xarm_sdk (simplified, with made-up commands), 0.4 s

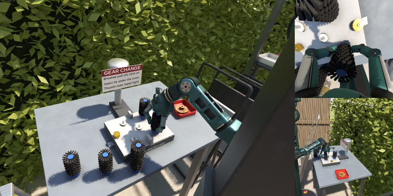R 184 310 90, 0 9 -100, 2 -100 -9, 42, tips 0 -29 151, 26 15 150, -25 14 150. Base. Camera -390 205 624, 79 22 -57, 33 -94 10
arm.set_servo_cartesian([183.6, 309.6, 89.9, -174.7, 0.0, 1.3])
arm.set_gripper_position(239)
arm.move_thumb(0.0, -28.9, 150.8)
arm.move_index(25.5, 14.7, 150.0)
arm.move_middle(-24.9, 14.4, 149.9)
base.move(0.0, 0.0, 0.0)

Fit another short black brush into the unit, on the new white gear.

arm.set_servo_cartesian([183.5, 309.5, 93.5, -176.2, 0.5, 1.4])
arm.set_gripper_position(155)
arm.move_thumb(0.0, 2.7, 134.2)
arm.move_index(-11.5, -6.3, 126.6)
arm.move_middle(12.6, -7.3, 125.6)
